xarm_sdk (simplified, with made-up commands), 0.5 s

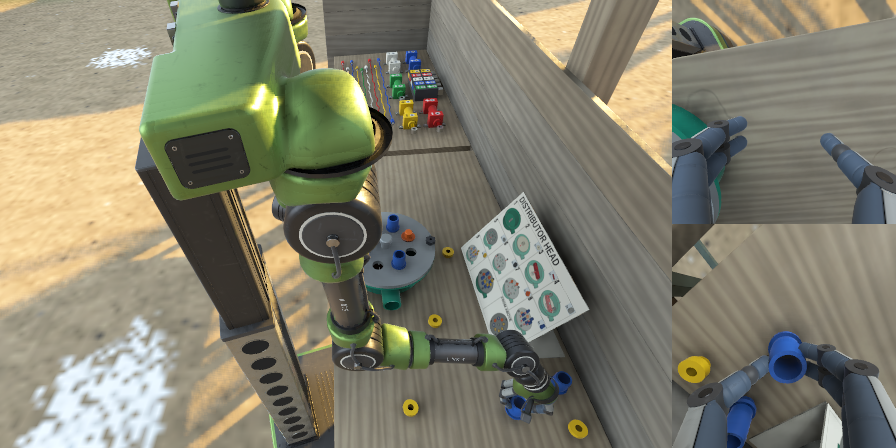R 475 -367 885, 1 -1 -100, -72 69 -1, 29, tips 0 -21 144, 12 24 146, -12 25 147. L 338 492 934, 0 0 -100, 49 87 0, 80, tips 0 49 145, 12 -48 146, -12 -48 146. Base. Camera 16 -561 1888, 13 68 -72, 96 -26 -7
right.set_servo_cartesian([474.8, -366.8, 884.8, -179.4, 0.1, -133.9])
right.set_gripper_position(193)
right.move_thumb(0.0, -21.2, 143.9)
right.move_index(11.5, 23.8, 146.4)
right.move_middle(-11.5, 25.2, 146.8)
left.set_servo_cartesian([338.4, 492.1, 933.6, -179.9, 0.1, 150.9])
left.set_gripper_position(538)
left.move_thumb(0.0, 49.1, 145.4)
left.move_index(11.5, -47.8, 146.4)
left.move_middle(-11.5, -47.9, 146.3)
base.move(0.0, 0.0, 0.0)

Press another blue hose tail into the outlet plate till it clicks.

right.set_servo_cartesian([438.3, -272.5, 953.3, -180.6, 0.0, -117.1])
right.set_gripper_position(93)
right.move_thumb(0.0, 14.8, 123.9)
right.move_index(11.5, -8.1, 132.4)
right.move_middle(-11.5, -8.7, 131.8)
left.set_servo_cartesian([338.0, 492.1, 933.8, -179.9, 0.1, 150.9])
left.set_gripper_position(539)
left.move_thumb(0.0, 49.0, 145.5)
left.move_index(11.5, -48.3, 146.2)
left.move_middle(-11.5, -47.8, 146.0)
base.move(0.1, 0.0, 0.0)
